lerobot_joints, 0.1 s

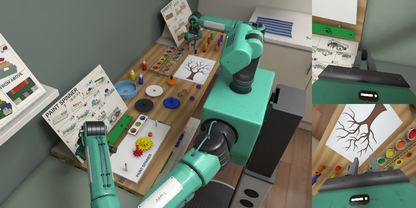R joints 83 90 -83 88 -89 90 -143, 463 -681 123, 0 1 -100, 64 77 1, 35. L joints 70 70 -64 121 71 -84 49, 555 357 156, 39 0 -92, -1 100 0, 17. Torso joints 682. Base. Camera 5 812 1050, 32 -66 -68, -90 -44 0
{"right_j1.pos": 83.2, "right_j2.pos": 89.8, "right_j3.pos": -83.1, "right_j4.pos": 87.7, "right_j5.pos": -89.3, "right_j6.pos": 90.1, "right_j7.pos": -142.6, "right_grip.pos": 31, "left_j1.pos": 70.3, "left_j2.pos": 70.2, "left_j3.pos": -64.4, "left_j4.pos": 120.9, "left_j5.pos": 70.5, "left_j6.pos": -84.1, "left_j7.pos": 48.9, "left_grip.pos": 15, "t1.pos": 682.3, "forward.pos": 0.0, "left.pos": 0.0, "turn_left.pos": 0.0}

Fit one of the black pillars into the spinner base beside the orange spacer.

{"right_j1.pos": 82.3, "right_j2.pos": 87.9, "right_j3.pos": -81.9, "right_j4.pos": 77.5, "right_j5.pos": -90.0, "right_j6.pos": 90.1, "right_j7.pos": -148.6, "right_grip.pos": 31, "left_j1.pos": 70.3, "left_j2.pos": 70.2, "left_j3.pos": -64.4, "left_j4.pos": 120.9, "left_j5.pos": 70.5, "left_j6.pos": -84.1, "left_j7.pos": 48.9, "left_grip.pos": 0, "t1.pos": 682.3, "forward.pos": 0.0, "left.pos": 0.1, "turn_left.pos": 0.0}
